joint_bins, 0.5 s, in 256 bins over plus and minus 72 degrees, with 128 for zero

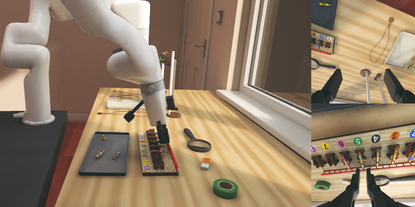R joints 71 21 -36 126 0 27 -127, 504 -52 68, 26 -7 -96, 26 97 0, 15. L joints 92 -42 -69 127 -40 75 -127, 467 274 211, 0 0 -100, -21 98 0, 89. Camera 293 -813 392, 22 94 -27, 98 -21 5

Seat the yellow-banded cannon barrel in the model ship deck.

148 129 118 124 128 145 174 43 128 128 128 128 128 128 128 255
